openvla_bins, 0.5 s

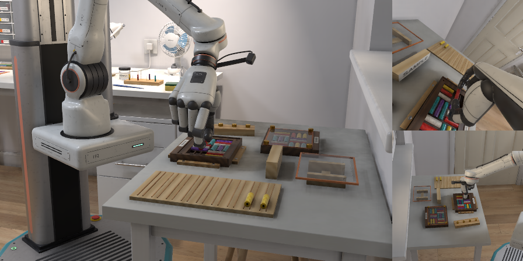R 18 37 1142, 0 96 26, -27 25 -93, 21, tips 24 37 155, 25 95 157, 9 64 89, -14 61 80, -32 60 72. Base. Camera 377, 1 -96 -27

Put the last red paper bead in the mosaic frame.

128 131 130 128 128 128 10 128 126 128 128 130 128 128 127 131 128 127 130 128 127 130 128 128 128
